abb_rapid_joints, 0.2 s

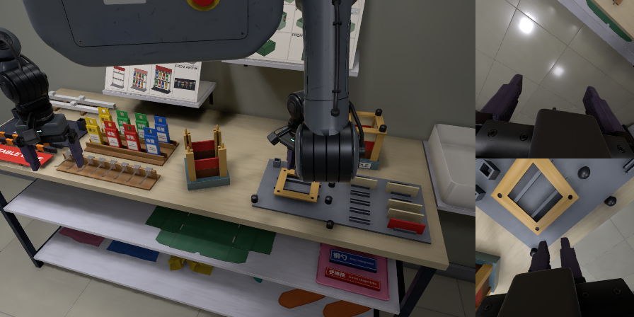R joints -36 -4 19 115 -40 -77 79, 195 -299 933, 0 1 -100, -84 -54 -1, 20. L joints 47 82 -104 139 -49 -43 130, 150 320 1050, 0 0 -100, 0 -100 0, 94. Torso joints 687. Base. Camera -544 -45 1555, 79 -9 -61, -12 -99 -1
T_ROB_R: MoveAbsJ [-35.6,-3.9,19.2,115.1,-40.4,-77.0,78.8], vmax, fine, tool0;
T_ROB_R: g_MoveTo 19.8;
T_ROB_L: MoveAbsJ [47.1,82.5,-103.9,138.7,-48.7,-43.1,130.0], vmax, fine, tool0;
T_ROB_L: g_MoveTo 94.0;
Set_torso [687.2];
Set_base [0.0,0.0,0.0];

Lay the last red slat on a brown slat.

T_ROB_R: MoveAbsJ [-34.8,-8.7,30.3,113.0,-42.8,-74.3,77.7], vmax, fine, tool0;
T_ROB_L: MoveAbsJ [47.1,82.5,-103.9,138.7,-48.8,-43.1,130.1], vmax, fine, tool0;
Set_base [0.0,0.2,0.0];
